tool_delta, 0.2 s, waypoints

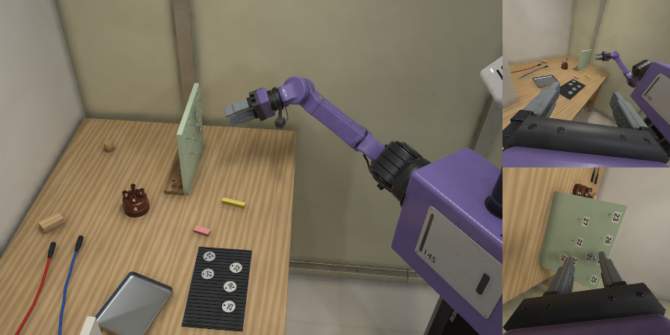R -59 863 1210, -93 34 -12, -26 -86 -44, 46. L 128 735 348, -33 15 93, 94 -6 35, 94. Base. Camera 1057, 0 66 75, 100 0 0

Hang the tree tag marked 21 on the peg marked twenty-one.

R503499490500501500500 L500499500 B500500500
